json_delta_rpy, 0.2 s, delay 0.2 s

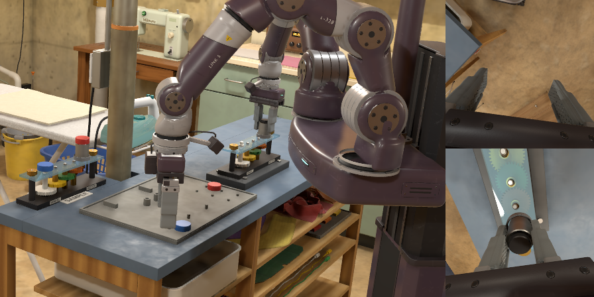R 96 -636 133, 0 1 -100, 79 -61 -1, 35. L 444 192 180, 0 0 -100, 0 100 0, 94. Base. Camera 551 1513 712, -15 -95 -29, -99 13 8

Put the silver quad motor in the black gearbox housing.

{"right": {"position": {"x": -0.1, "y": 0.1, "z": -0.4}, "rotation": {"roll": 0.1, "pitch": 0.0, "yaw": 0.0}, "grip": 0.51}}
